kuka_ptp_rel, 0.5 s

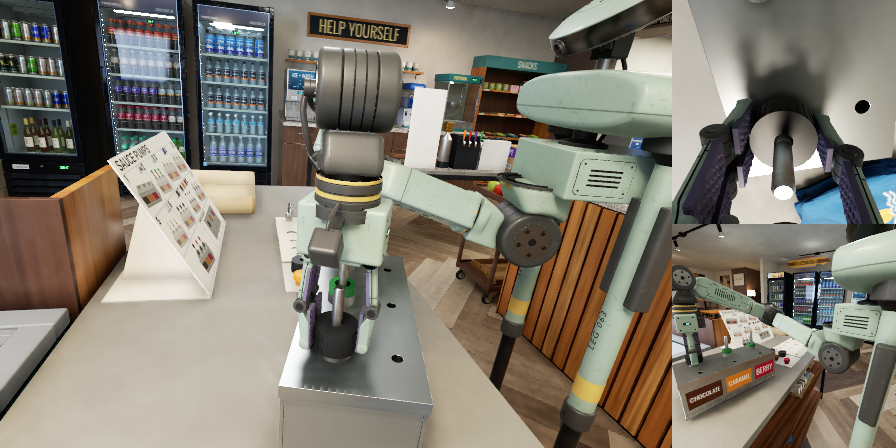R joints 4 105 -69 91 107 -110 -163, 589 345 153, -1 0 -100, -97 24 1, 46. Torso joints 606. Base. Camera 608 688 397, -2 -94 -34, -100 -1 8

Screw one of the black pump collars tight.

PTP_REL {A1 1.53, A2 3.98, A3 -3.74, A4 0.27, A5 3.65, A6 3.99, A7 45.68}
GRIP(36.9)
